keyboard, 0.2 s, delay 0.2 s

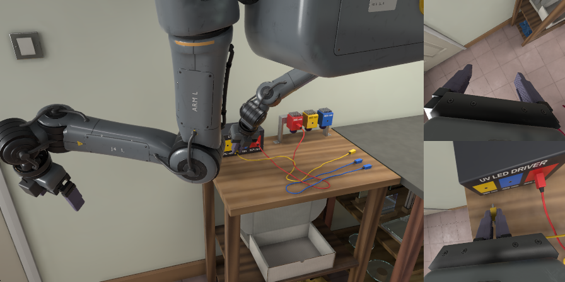R 80 588 1099, -23 86 46, 96 12 25, 12. L -368 460 640, 2 91 42, 91 16 -38, 94. Base. Camera 663, -1 45 89, 100 2 0

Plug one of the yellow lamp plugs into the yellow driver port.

R> a2 f1 w4 x12
